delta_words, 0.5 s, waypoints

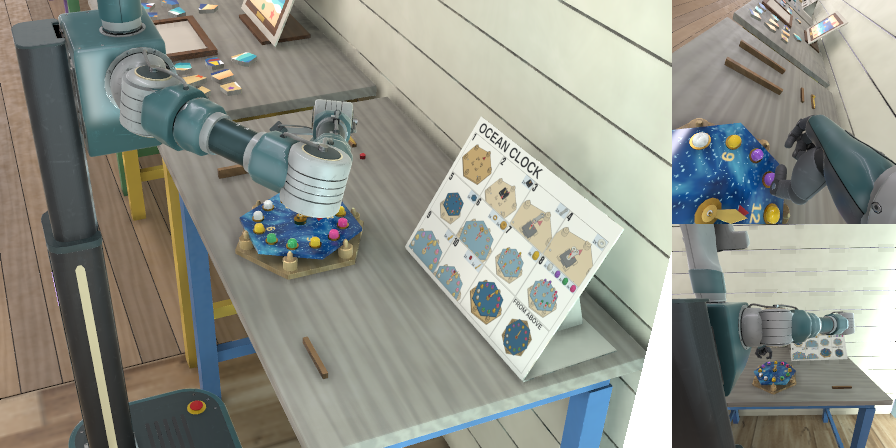R -29 967 1625, 1 100 0, -10 1 99, 16, tips 17 25 106, 17 69 108, 6 44 74, -10 40 66, -22 40 59. Base. Camera 1049, 0 55 83, 100 0 0

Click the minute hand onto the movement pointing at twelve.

R right 23 down 14 away 167 cw 34 close 1t500500500i500499500m500500499r500500499l500500500 B500500500
